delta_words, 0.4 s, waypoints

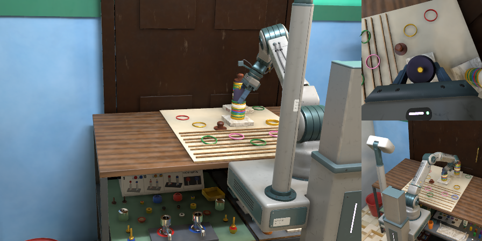R 287 474 1807, -50 87 -3, -7 -1 100, 64. Base. Camera 599, 1 31 95, 100 -3 0

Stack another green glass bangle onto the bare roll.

R down 3 tipaway 0 open 15 B500500500
